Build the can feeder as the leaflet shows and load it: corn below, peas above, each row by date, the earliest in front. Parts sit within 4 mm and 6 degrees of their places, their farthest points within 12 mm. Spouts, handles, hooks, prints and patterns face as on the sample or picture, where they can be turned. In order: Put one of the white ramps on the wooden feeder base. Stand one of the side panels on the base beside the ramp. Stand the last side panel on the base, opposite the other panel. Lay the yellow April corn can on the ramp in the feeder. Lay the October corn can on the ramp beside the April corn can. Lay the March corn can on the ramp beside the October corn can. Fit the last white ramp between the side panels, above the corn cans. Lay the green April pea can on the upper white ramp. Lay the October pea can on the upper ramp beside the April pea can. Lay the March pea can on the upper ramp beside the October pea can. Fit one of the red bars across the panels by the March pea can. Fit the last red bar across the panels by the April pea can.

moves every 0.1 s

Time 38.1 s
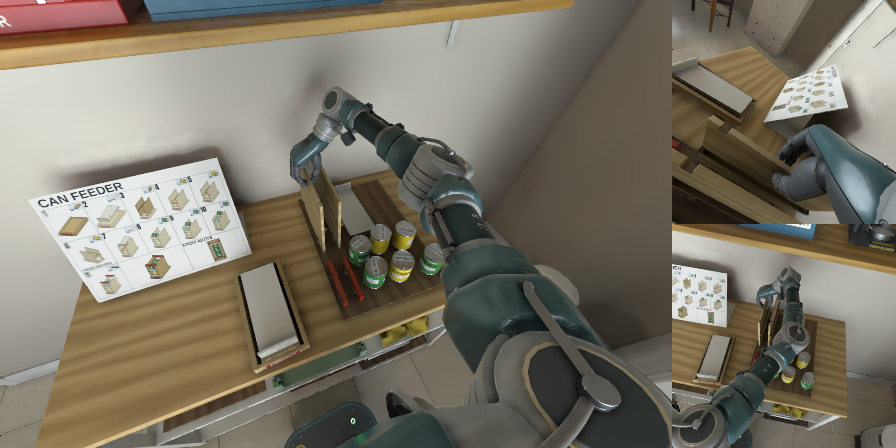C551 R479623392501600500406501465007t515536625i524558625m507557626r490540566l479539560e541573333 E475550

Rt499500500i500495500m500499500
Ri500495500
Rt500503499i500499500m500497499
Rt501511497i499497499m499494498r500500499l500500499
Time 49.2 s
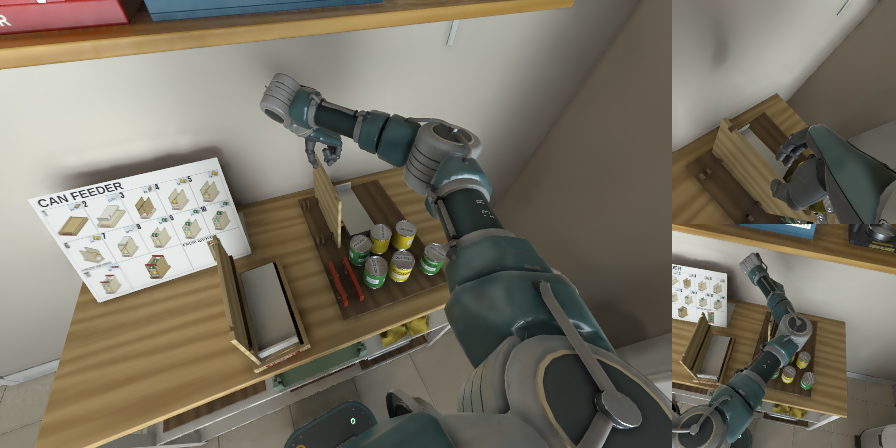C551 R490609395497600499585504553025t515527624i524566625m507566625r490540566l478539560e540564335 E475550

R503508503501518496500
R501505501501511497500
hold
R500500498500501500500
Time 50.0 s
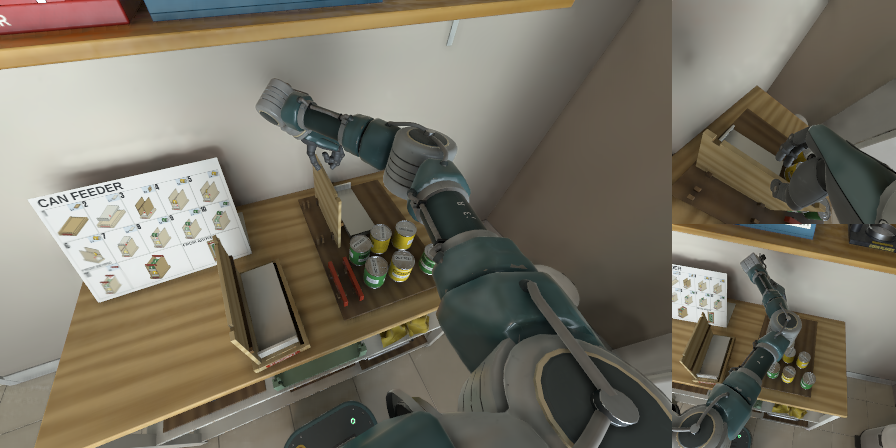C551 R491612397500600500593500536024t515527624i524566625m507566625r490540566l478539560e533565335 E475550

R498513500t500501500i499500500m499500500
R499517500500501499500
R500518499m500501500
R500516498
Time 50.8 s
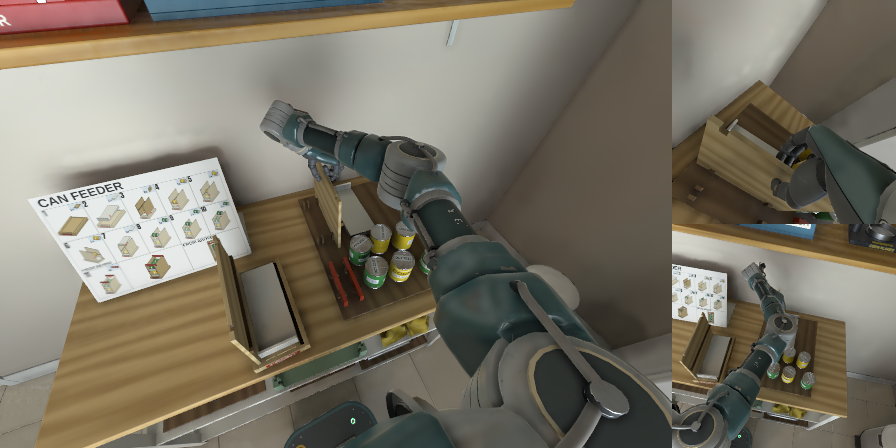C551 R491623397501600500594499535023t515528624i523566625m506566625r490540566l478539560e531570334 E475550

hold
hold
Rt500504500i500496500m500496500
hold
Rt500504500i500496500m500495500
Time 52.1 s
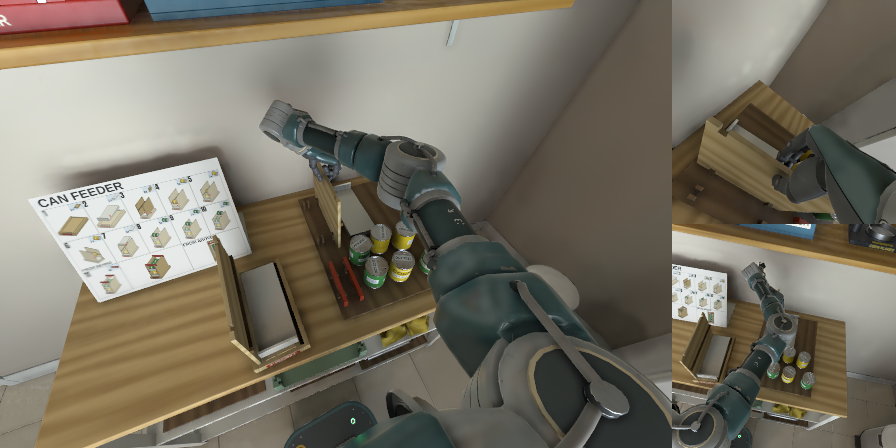C551 R491623397501600500594499535007t515533625i524554626m507556625r490540566l478539560e531570334 E475550

Rt501515496i499497498m499493498r500500498l500500498
Rt502522492i498494496m499490496r500500497
Rt502521492i498491496m499489495r500500497l501500497
R500498498r500500497
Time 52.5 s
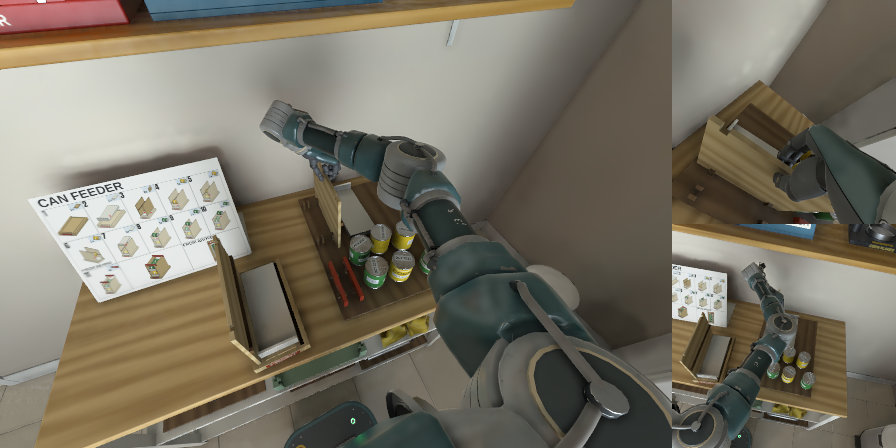C551 R491623397501600500594499535003t515537624i523555625m506555625r490540563l478540557e531570334 E475550

R500495498r500500497l501501498e500495500
R499489498r500500497l501501498e499492501
R499480498r500500497l500500498
R499473497500496500500l500500498
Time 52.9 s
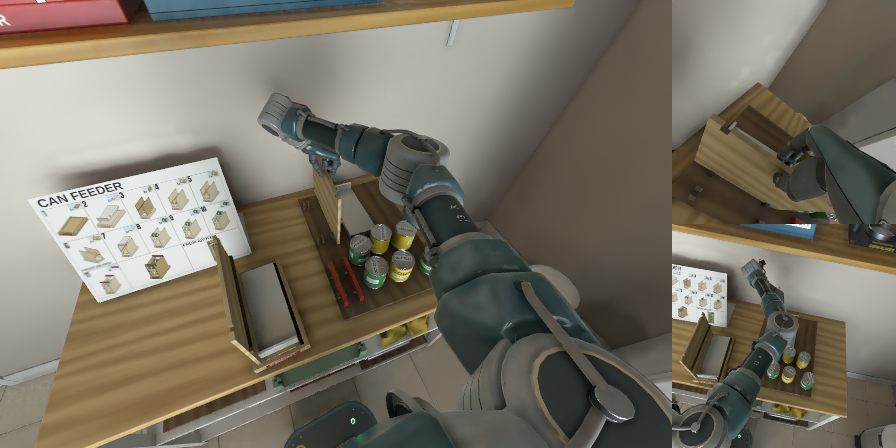C551 R491617397501600500594499535003t515536624i524555625m507555626r490540559l479540554e531568334 E475550

R499468496501490500500r500501497l500500498
R499469494502483501500
R498473491503475501500m499489494l500501498
R497479488502468501500e535489499
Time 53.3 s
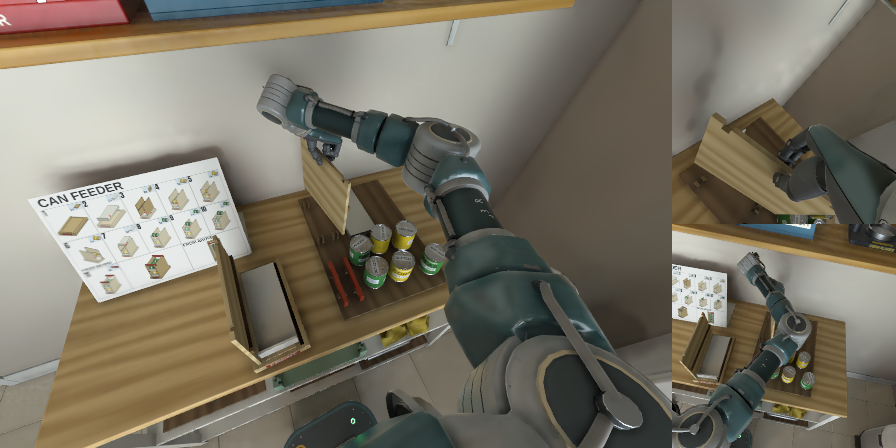C551 R490606395500600503579498561003t515537624i524555625m507554625r490541557l478541552e541563335 E475550

R496484484502464501500r499501499e537491497
R495487480501463501500e539494494
R494490476500462500500e538496492
R493492472499462500500r500502499e534498491
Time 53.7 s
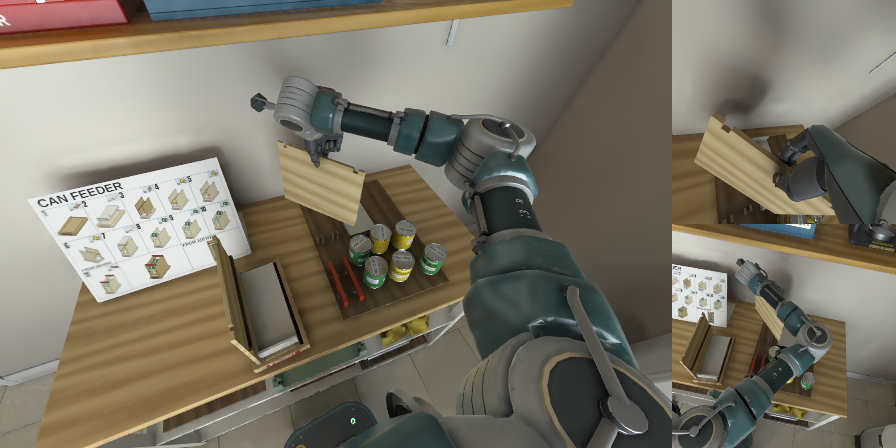C551 R488601386498600503534498594003t516536624i524555625m507554625r490542556l478541551e557560332 E475550

R493493470498462500500e534499489
R493495468497463500500e530497489
R492496465497463499500
R492496463498462499500
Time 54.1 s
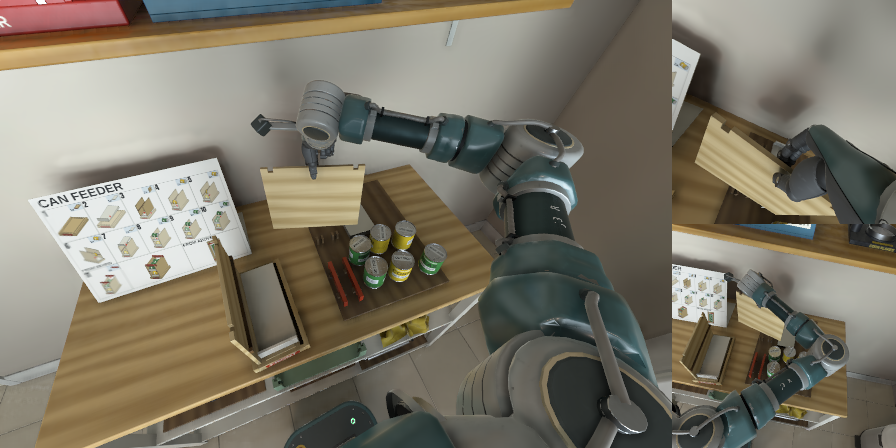C551 R485600374499600498486502599003t516536624i524555625m507554625r490543556l478541551e570559328 E475550

R492497462498462499500
R492499462498462499500
R491500461498462498500
R490501460498462499500
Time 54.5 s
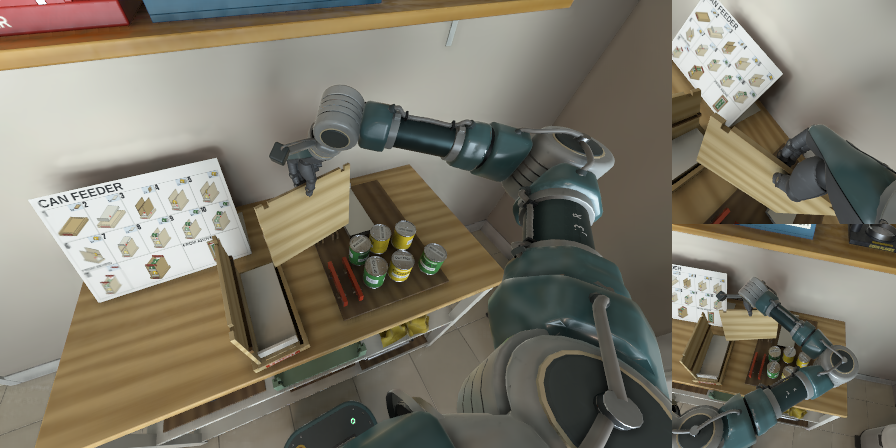C551 R482600356504600496430505571003t516536624i524555625m507554625r490543556l478541551e578560324 E475550

R490503460499462499500e509499495
R490506460499462499500
R489507461499462499500
R488509462499463500500
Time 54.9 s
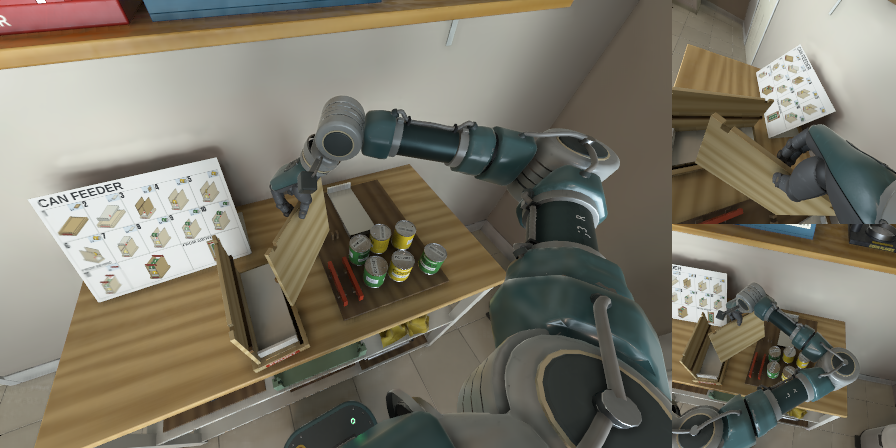C551 R478603340507600498403507523003t516536624i524555625m507554625r490543556l478541551e579560323 E475550

R487512464500464501500
R487514468500466502500
R488515474500469503500
R489514480499475503500
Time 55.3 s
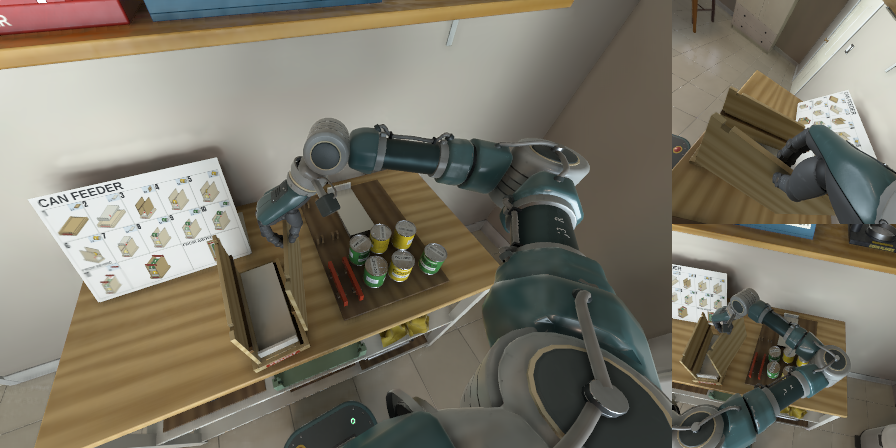C551 R473609327504600501403504475003t516536624i524555625m507554625r490543556l478541551e575565325 E475550

R491511485499481503500
R493508490500487502500m498488494
R496505494500493502500
R498502497500497501500
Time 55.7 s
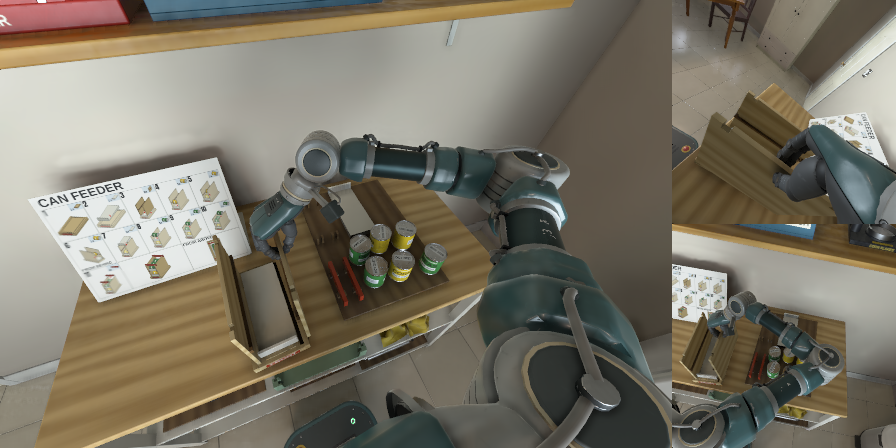C551 R470612324500600500409500459003t516536624i524555625m507554625r490543556l478541551e572568326 E475550

hold
hold
hold
hold
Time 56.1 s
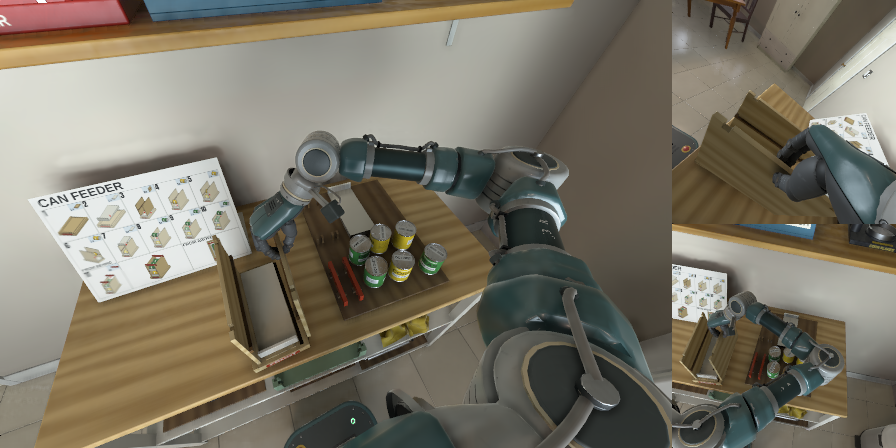C551 R470612324500600500409500459003t516536624i524555625m507554625r490543556l478541551e572569326 E475550

R499500498500499500500
R498501497
R496502496501499500500e499498501
R495503496501499501500
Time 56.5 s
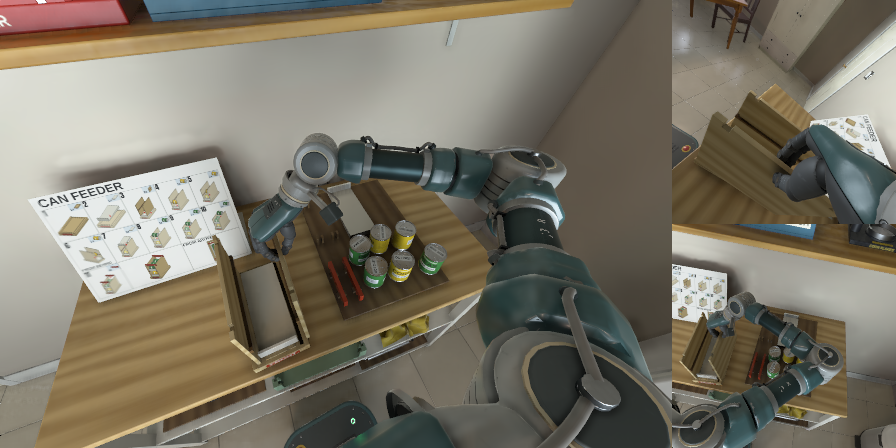C551 R469613324500600501410500457003t516536624i524555625m507554625r490543556l478541551e571569326 E475550

R494503495501498501500
R494504495500498501500
R494505495500498501500
R494505495501498501500
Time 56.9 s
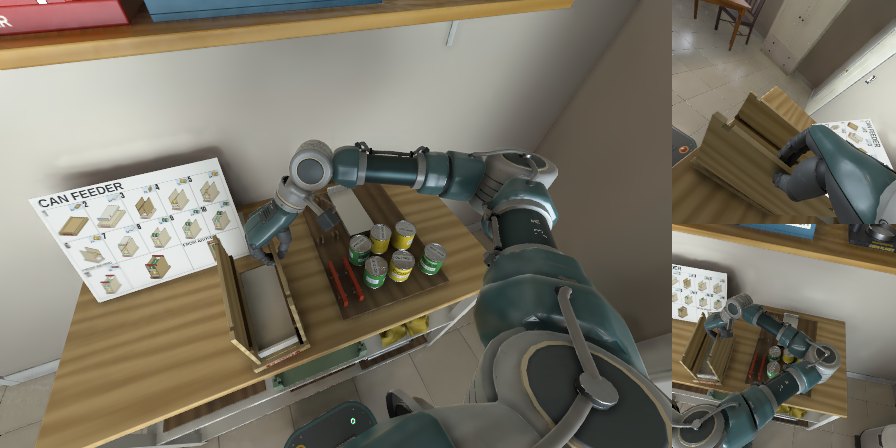C551 R467615322499600501411499455003t516536624i524555625m507554625r490543556l478541551e569570327 E475550

R494503495501498501500
R494501495
R495501496
R497500497
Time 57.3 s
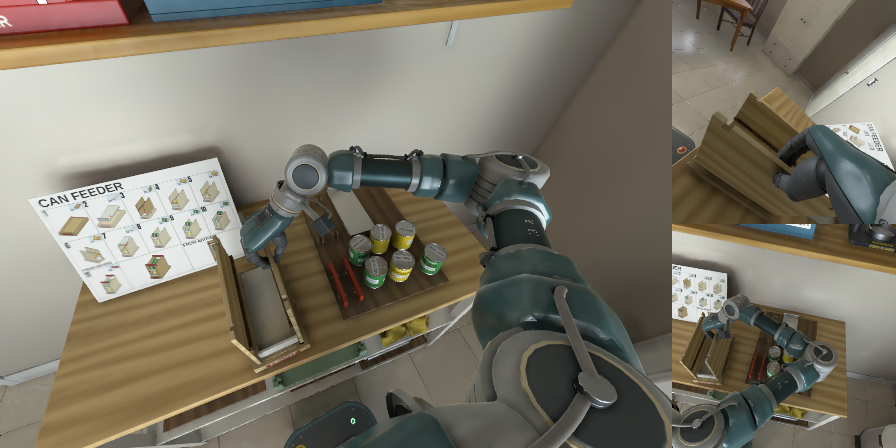C551 R465617321498600502412499453003t516536624i524555625m507554625r490543556l478541551e567571328 E475550

R499500498t501519493i498492497m498488493
R500499499
R501500499
R502499500
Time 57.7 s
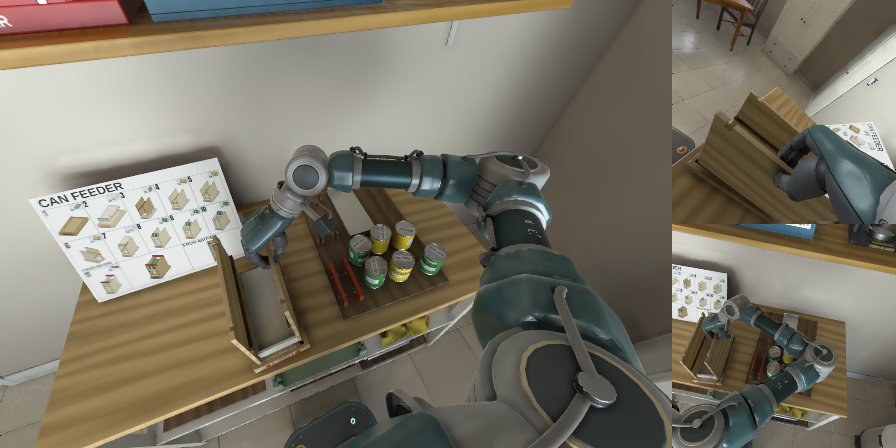C551 R465617321498600502411499453003t515536624i523555625m504554625r490543556l478541551e567571328 E475550

hold
hold
hold
R498499497499497500500
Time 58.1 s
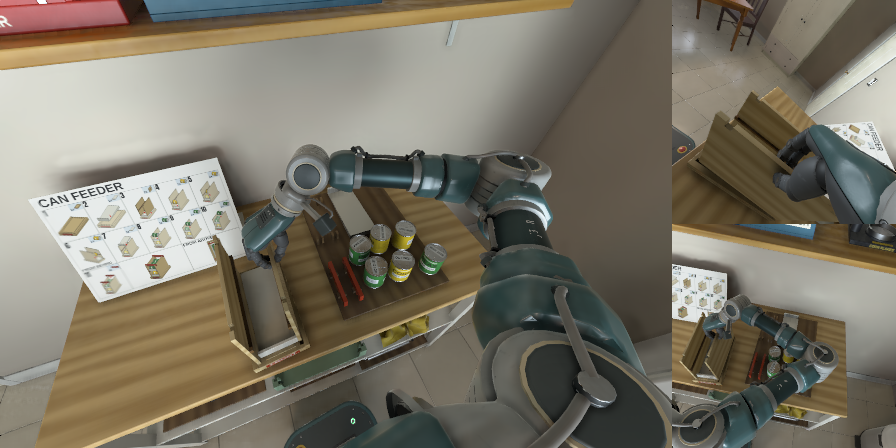C551 R465617321498600501412499453003t515536624i523555625m504554625r490543556l478541551e568571327 E475550

R498499497497495501500
R498501497
R500503498499499500500
R500503498
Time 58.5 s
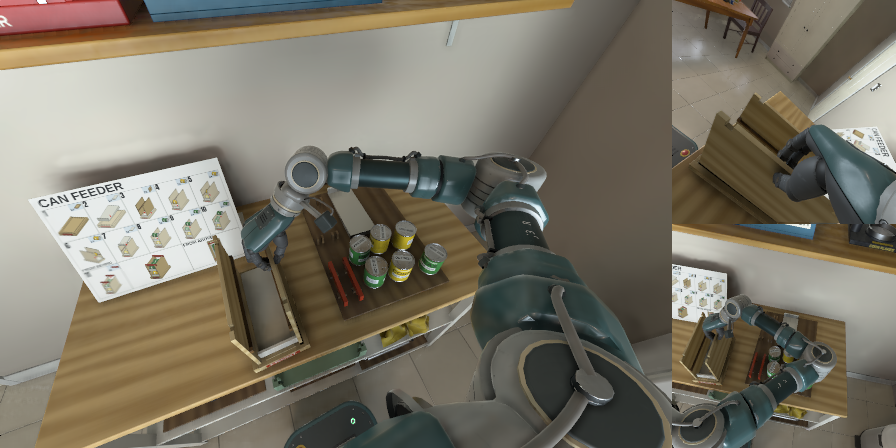C551 R465618321497600498414497449003t515536624i523555625m504554625r490543556l478541551e567572327 E475550

R500503499
R499503499
R499503498t500518493i498491496
R499503498
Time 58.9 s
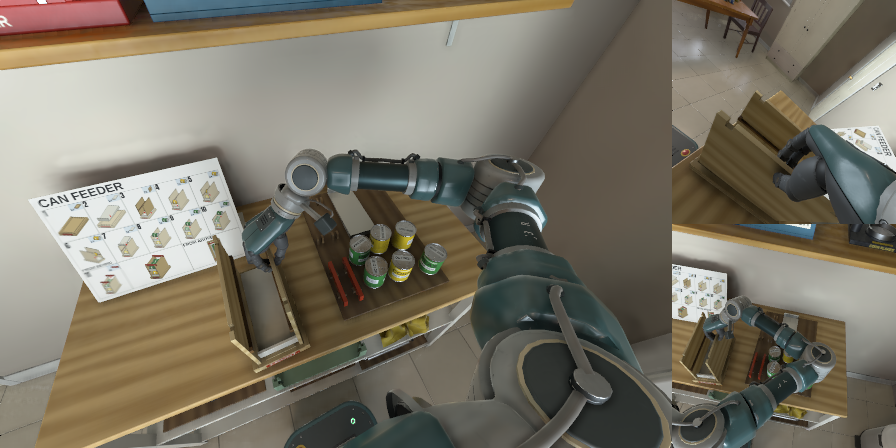C551 R465620321497600498414497449003t515536624i523555625m504553625r490543556l478541551e567573327 E475550

R500502498
R500501499
hold
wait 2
R499502498t501527488i498487494m500484490
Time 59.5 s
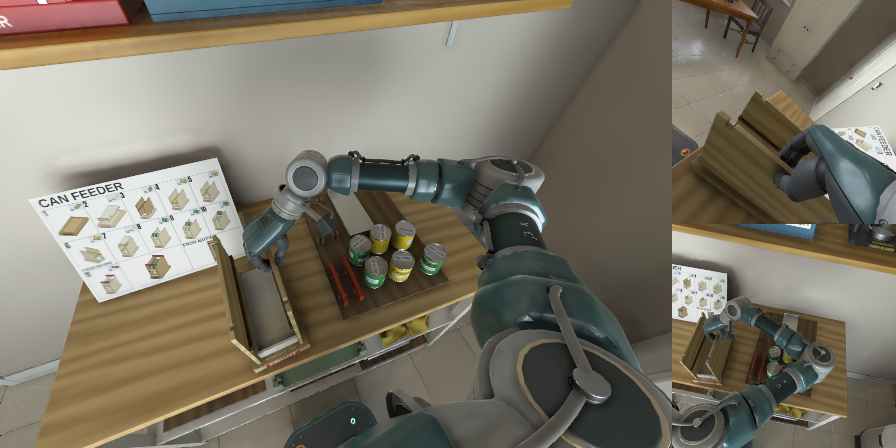C551 R465620321497600498414497449003t515536624i523555625m505553625r490543556l478541551e567573327 E475550

R500505498t502531486i498485493m500483489
R500507499
R500509499t501531485m498484490
R500511499
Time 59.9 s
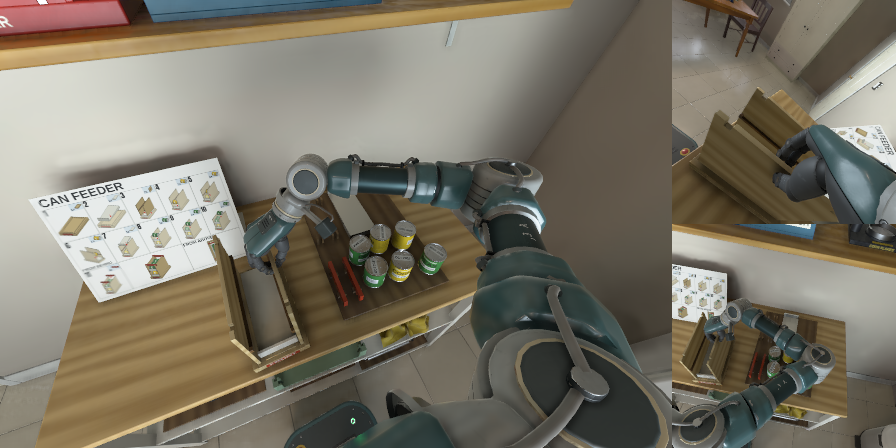C551 R465622321497600499414496450002t516537624i525554625m506553624r490543556l478541551e567574327 E475550

R501513499
R501513499
R501515499
R501516499t504533485m499485493
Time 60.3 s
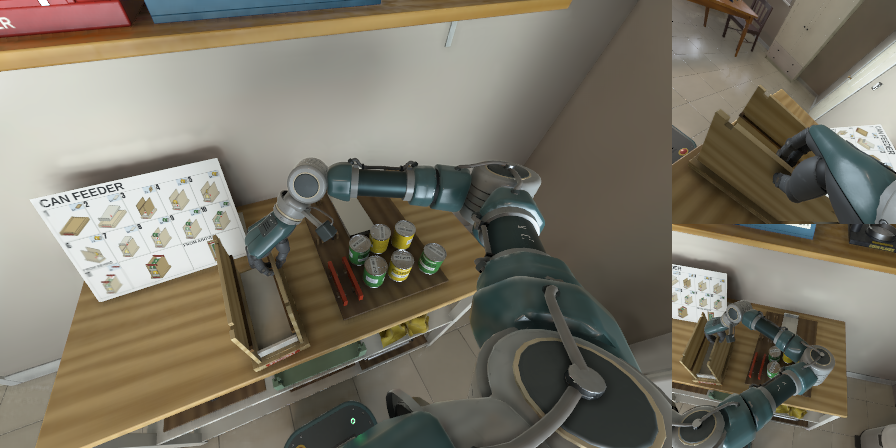C551 R464624322496600499414496450002t515536624i525554624m506552623r490543556l478541551e566575328 E475550

hold
R502515500
hold
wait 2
R500509499t501518494i497493498m498493497
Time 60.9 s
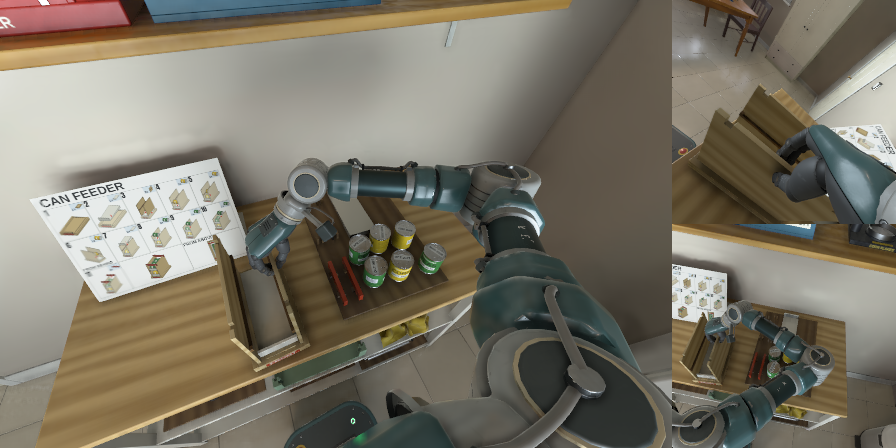C551 R464624322496600499414496450002t516536624i525554624m508553624r490543556l478541551e566575328 E475550

R499503499t500499500i500499500m500499500
R499503498i500501500m500501500e502498500
R500503498t500499500i501501500m501501500e502497500
R500501498t500499499i500502499m500502499
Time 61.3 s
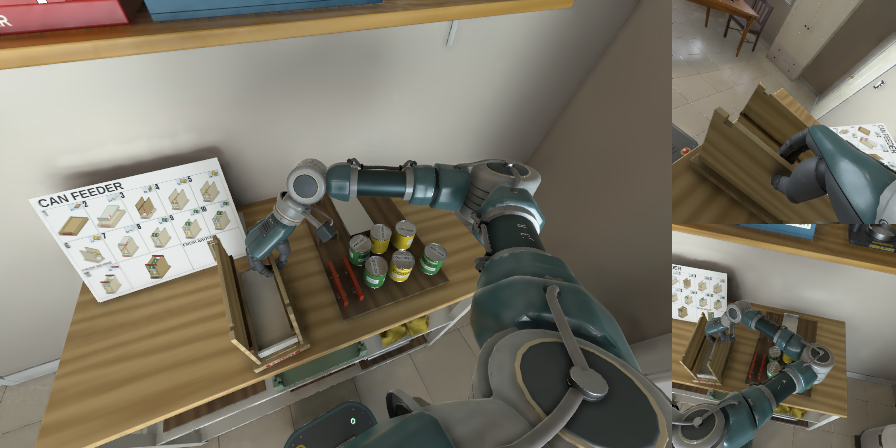C551 R465625321497600498414497449007t517533625i526556625m508555625r490543556l478541551e567574327 E475550

R500497498t500498499i500503499m500503499
R499488498501500501500t499493500i500509500m500511500r500498504l500499502
R498478498501501502500t499493500i499509501m499511501r500499503l501498505
R500473500501502502500t499496500r500498507
